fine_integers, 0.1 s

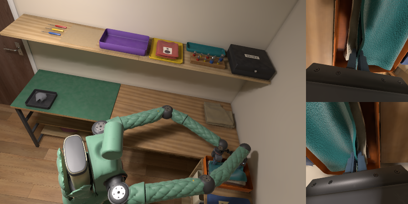R 1085 -300 63, 1 -27 -96, 49 84 -23, 6. L 903 -204 64, -8 -23 -97, -46 -85 24, 7. Base. Camera -60 -624 1547, 36 58 -73, 92 -38 15
108495,-29969,6348,7651,29384,-4067,642,90324,-20367,6411,28070,-7087,-313,691,0,0,0

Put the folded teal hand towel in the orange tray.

108506,-30003,6249,7643,29379,-4185,4642,90356,-20355,6332,28077,-7090,-331,4591,-11,15,-5
